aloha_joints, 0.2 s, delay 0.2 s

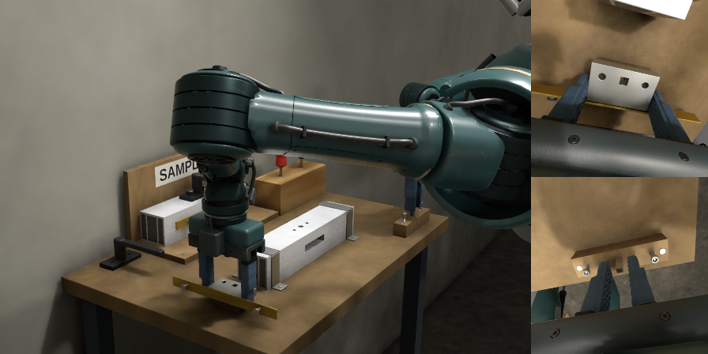R joints 93 69 -104 132 -96 81 -117, 329 -253 53, 0 0 -100, 1 -100 0, 20. L joints 106 47 -124 109 -86 66 -32, 428 226 23, -1 0 -100, -100 0 1, 65. Torso joints 370. Base. Camera -158 971 497, 54 -79 -29, -82 -57 0
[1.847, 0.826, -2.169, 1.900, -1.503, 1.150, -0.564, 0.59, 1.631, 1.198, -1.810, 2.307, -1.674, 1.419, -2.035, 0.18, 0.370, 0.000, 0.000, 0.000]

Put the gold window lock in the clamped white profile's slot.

[1.929, 0.823, -2.130, 1.932, -1.429, 1.225, -0.482, 0.51, 1.632, 1.200, -1.809, 2.308, -1.672, 1.420, -2.036, 0.18, 0.369, 0.000, 0.000, 0.000]
